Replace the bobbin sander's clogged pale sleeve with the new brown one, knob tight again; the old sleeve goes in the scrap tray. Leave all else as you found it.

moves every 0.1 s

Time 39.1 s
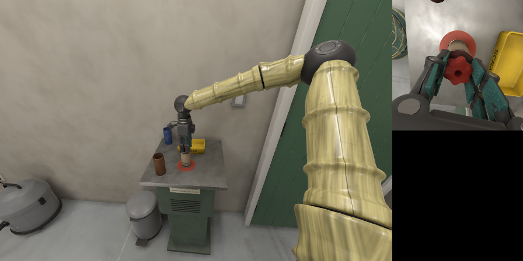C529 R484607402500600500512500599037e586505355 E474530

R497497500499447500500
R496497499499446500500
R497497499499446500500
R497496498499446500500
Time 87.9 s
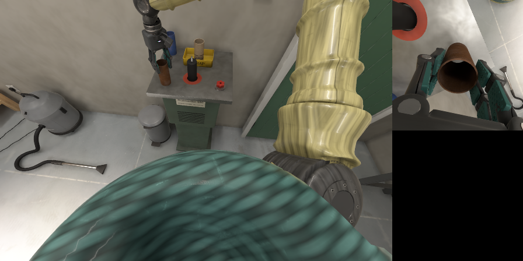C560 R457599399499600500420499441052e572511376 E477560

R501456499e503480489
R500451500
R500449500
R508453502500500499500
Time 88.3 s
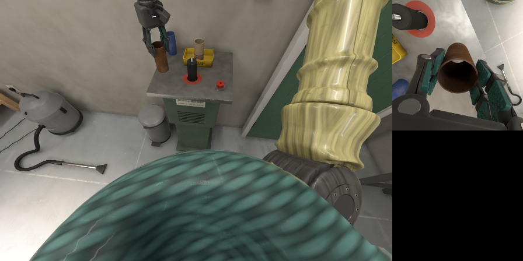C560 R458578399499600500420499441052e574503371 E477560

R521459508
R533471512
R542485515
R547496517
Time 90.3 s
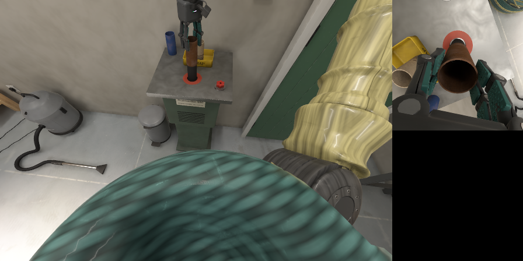C560 R492583411500600500420500441052e602512365 E477560

R500529500
R500533499
R500535499
R500534500
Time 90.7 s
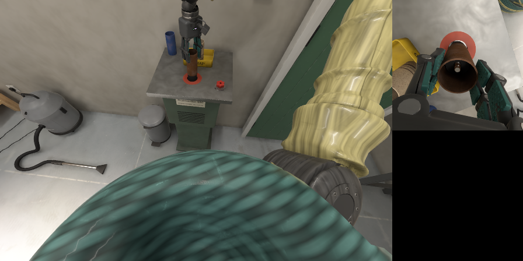C560 R492597411500600500420500441052e602517368 E477560

R500529500
R499523499
R499517499
R499511499
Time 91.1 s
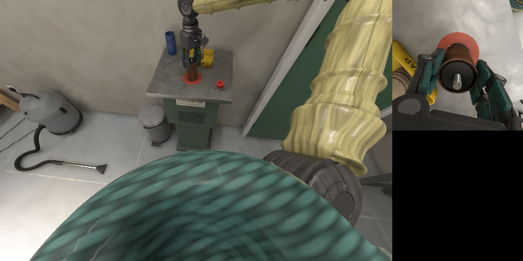C560 R492607411500600500420500441052e601521370 E477560

R500505500
hold
hold
hold
R500502500501500500518
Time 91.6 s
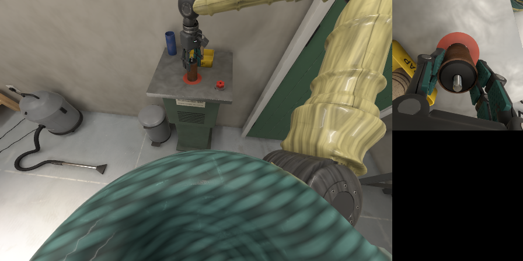C560 R492607411500600500420500441052e601521370 E477560

hold
hold
hold
R499491499
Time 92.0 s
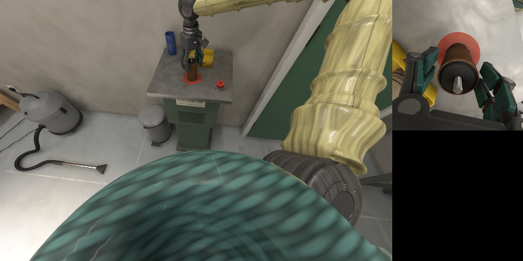C560 R492608411500600500420500441070e601521370 E477560

R499478499
R500466499
R502459498
R511464495499498500500
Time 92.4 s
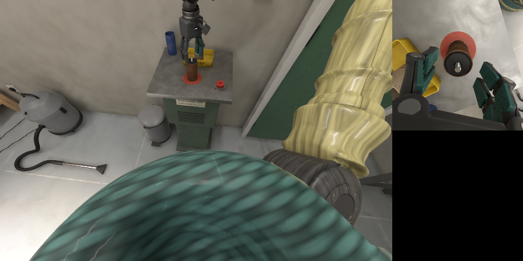C560 R493593411500600501420500440070e603517367 E477560

R524478488499495500500
R536491483500492499500
R544497479500491499500
R546499477500490500500
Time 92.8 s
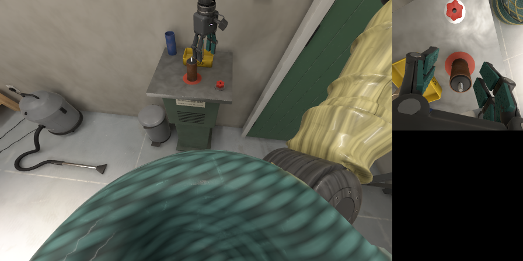C560 R508589403500600501427500431070e617519359 E477560

R547500476499490500500
R543508478499491499500
R537520482499492499500
R525533488500494499500
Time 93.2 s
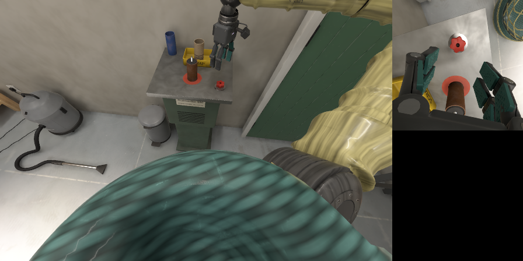C560 R526594395499600500437500423070e635530348 E477560

R512544494500497499500
R502544498
R499537499
R499523499
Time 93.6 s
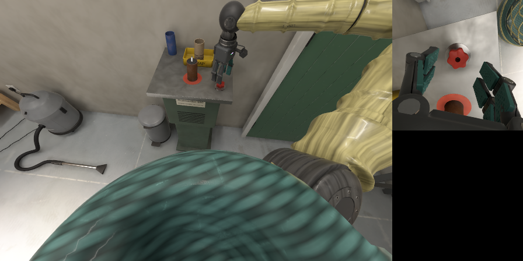C560 R528611394500600500438500422070e638536348 E477560

R500509499
hold
hold
R500511499
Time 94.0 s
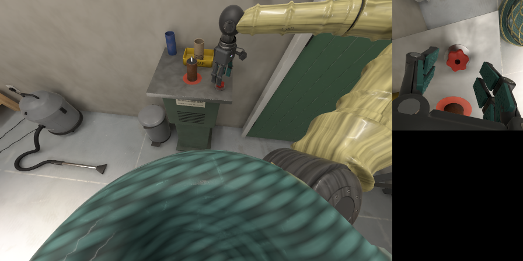C560 R527613394500600500438500422070e638537349 E477560

R501523499
R501527499
R500521500
R500511499
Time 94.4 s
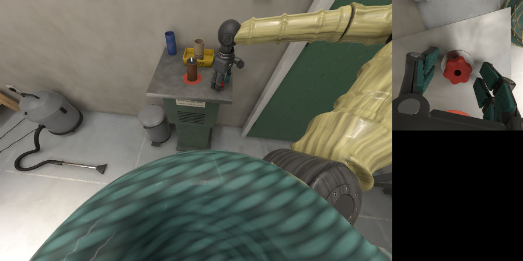C560 R528623393500600500438500422070e637539350 E477560

R500503499
hold
hold
R499499500500500500460
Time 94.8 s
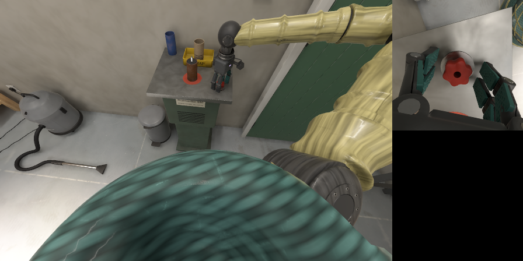C560 R528623393500600500438500422070e637540350 E477560

R499499500500500500460
R499500500500500500460
R500500500500500500460
R500500499500500500463
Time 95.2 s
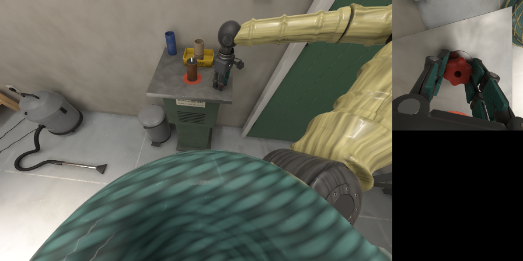C560 R528623394500600500438500422037e637540350 E477560

hold
R500498500
R499487500
R499474499
R499461499
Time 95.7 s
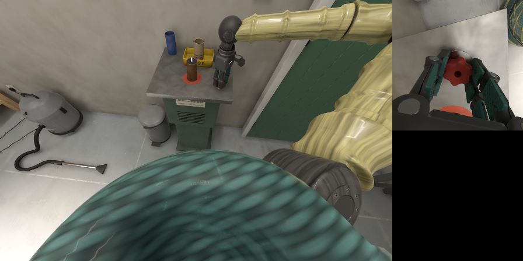C560 R528618393500600500438500422037e638538349 E477560

R500452499
R499448499
R498448500e498487497
R489455505499502499500
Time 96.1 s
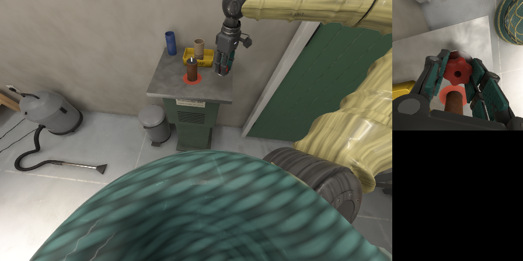C560 R528597393500600500438500422037e639533346 E477560

R478464510499505499500
R465479516500507500500
R457491520501508500500
R453498522501509500500
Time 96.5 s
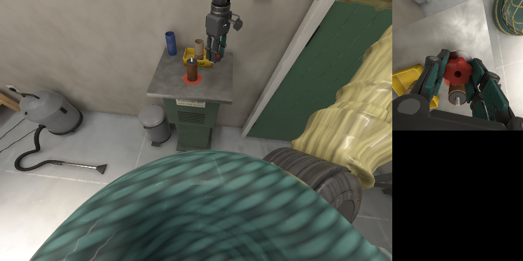C560 R515587400501600500431500428037e626522354 E477560

R453500523500510501500
R455500521500510501500
R460501519501508501500
R472508513501506501500
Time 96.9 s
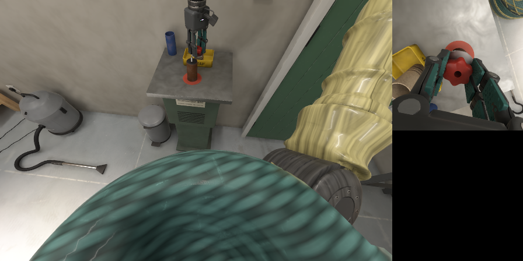C560 R496587409501600499421500438037e606514364 E477560

R484515508
R494512503501501500500
hold
hold
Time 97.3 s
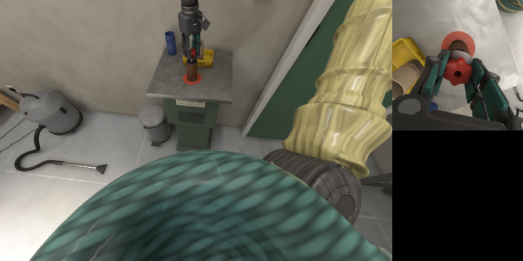C560 R492592411500600500420500440037e602514366 E477560

R499499499
hold
R499501500
R499501500
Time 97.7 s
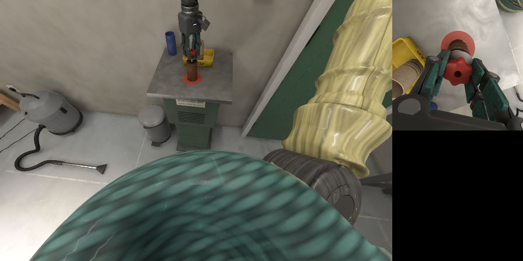C560 R492592411500600500420500440037e602514366 E477560

R499502500
R500503500
R500503500
R500502499
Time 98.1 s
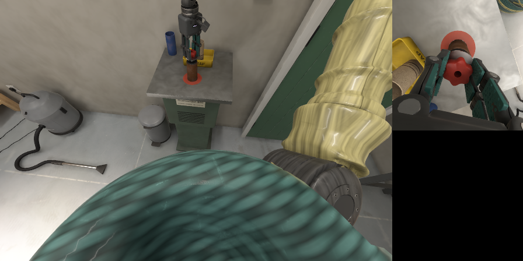C560 R492593411500600500420500440037e602515367 E477560

R500501499
hold
hold
R499502500
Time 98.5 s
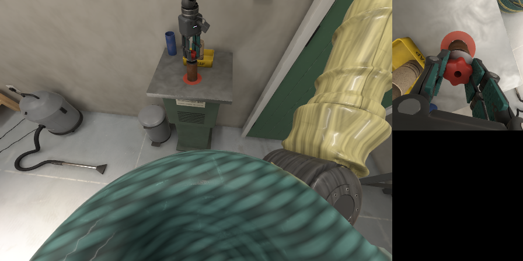C560 R492594411500600500420500440037e602515367 E477560

R499505500
R500507499
R500506499500504501500
R500503500500522501500
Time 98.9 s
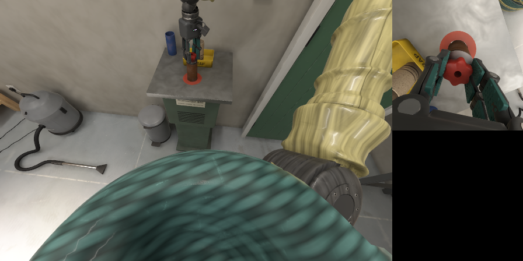C560 R492596411500600500416500446037e602516367 E477560

R499501499500541500500
R499501499500550500500
R499501499500553501500
R499501499500554501500
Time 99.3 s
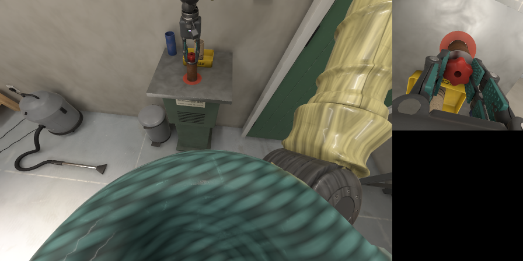C560 R492596411500600500401500517037e600511366 E477560

R499500499500554501500
R499500499500554501500
R498500499500554501500
R498500499501554501500
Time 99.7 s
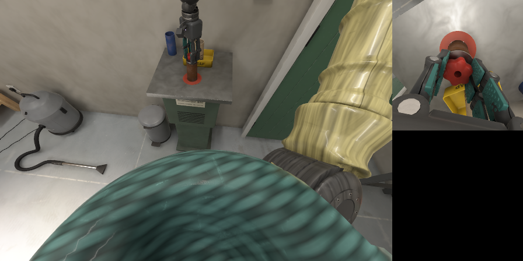C560 R492596411500600500444501583037e597505364 E477560

R498500500501554501500
R498500500501555501500
R498500500501555501500
R498500500501554501500
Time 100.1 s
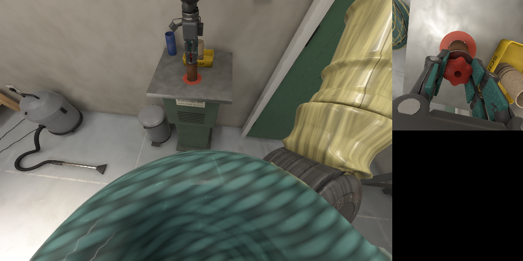C560 R492596411500600499521501598037e593498361 E477560

R498500500501553500500
R498500500501554500500
R498500501501554500500e481475488
R498500501501555500500
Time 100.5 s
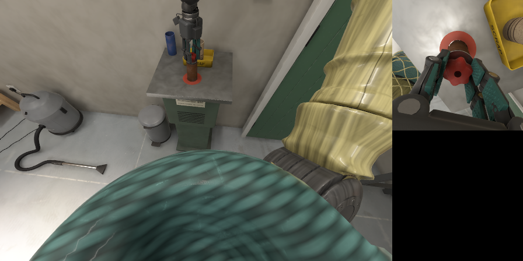C560 R492596411500600499585501553037e587489357 E477560

R498500501501555500500
R498500501501554500500
R499500501501554500500
R499500501501554500500e468472484
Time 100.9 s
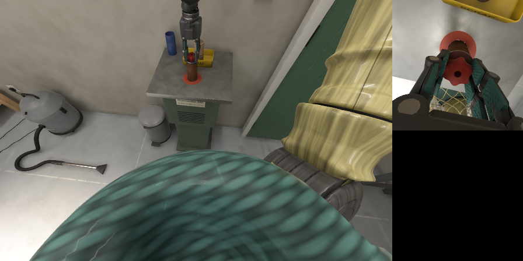C560 R492596411499600499597500475037e578479352 E477560

R499500501501554499500
R499500501501554499500
R499500501501553500500
R499500501500554499500
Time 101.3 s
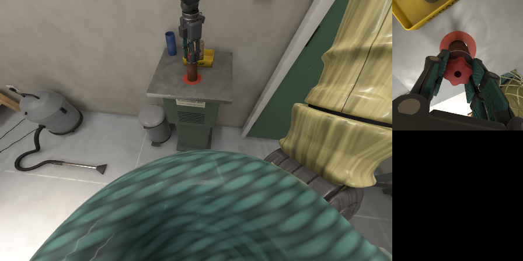C560 R492597411499600500549500413037e564468345 E477560

R500500501500552499500e457480481
R500500500500534499500
R500500500500513499500
hold
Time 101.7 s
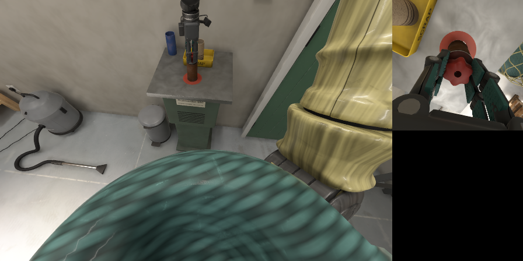C560 R492596411499600500511500401037e553463339 E477560

hold
R500500500500499499527
hold
hold
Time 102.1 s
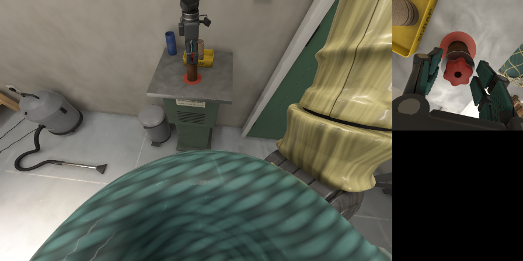C560 R492597411500600500511500401065e552463339 E477560

hold
R499500500500490500500
R500500500500469500500
R501500500500453500500
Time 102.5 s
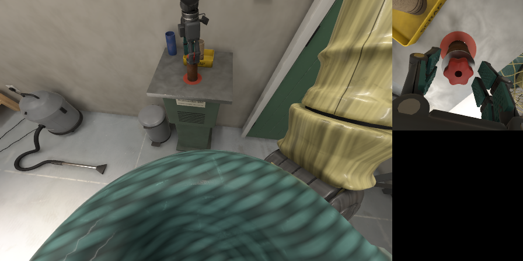C560 R492596411500600500541500409064e557465342 E477560

R501500500500447500500
R499500500500447500500e535522517
R499500499500446500500
R499500499500446500500
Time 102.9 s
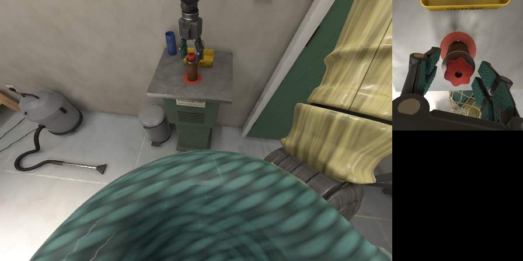C560 R492596411500600500594500466064e573474349 E477560

R500500500500446500500
R500500500500447500500e525524514
R499500500500447500500
R499500499500447500500
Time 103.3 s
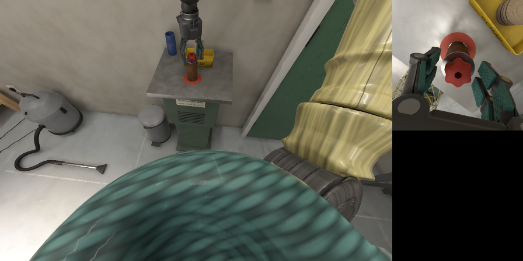C560 R492596411500600500590500544064e584485355 E477560

R500500500500446500500
R500500500500446500500
R500500500500446500500
R499500499500446499500
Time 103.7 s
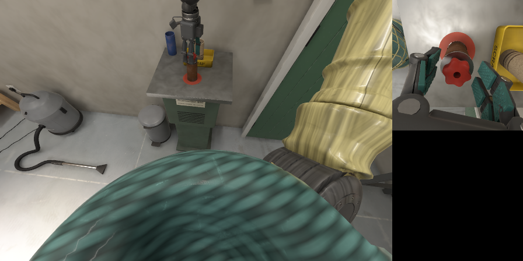C560 R492596411500600500530500595064e592496360 E477560

R500500499500447499500
R499500500500447500500e509516506
R500500500500447500500
R499500499500446500500
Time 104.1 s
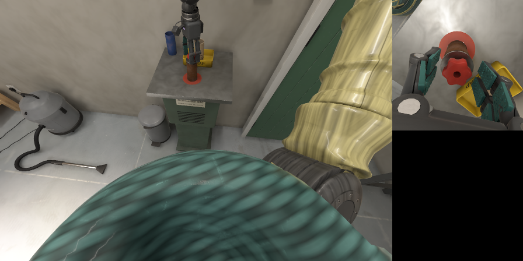C560 R492596411500600500453500588064e596503363 E477560

R499500499500446499500
R500500500500446499500
R500500500500447500500
R500500499499447500500
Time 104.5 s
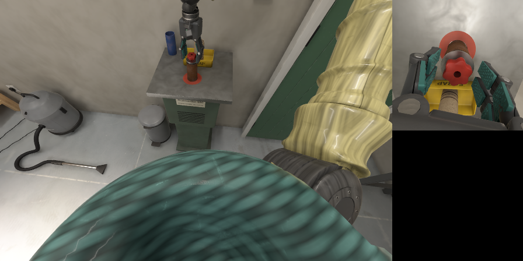C560 R492596411500600500404500527064e600510365 E477560

R499500499500446499500
R499500500500446499500
R499500500500448500500
R500500500500457500500
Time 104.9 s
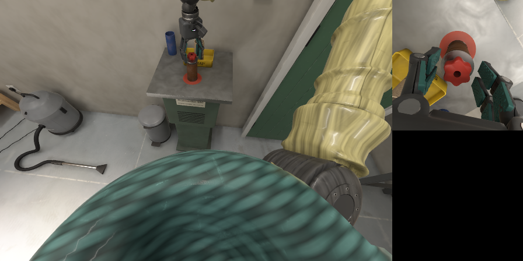C560 R492596411500600500413500451064e602516367 E477560

R500500500500477500500
hold
hold
R500499499500500500500
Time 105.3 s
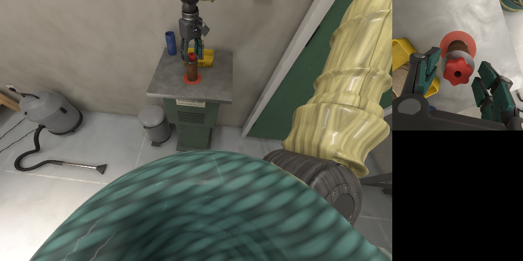C560 R492596411500600500419500441064e602517368 E477560

hold
hold
R499500499500500500460
R499500499500500500460
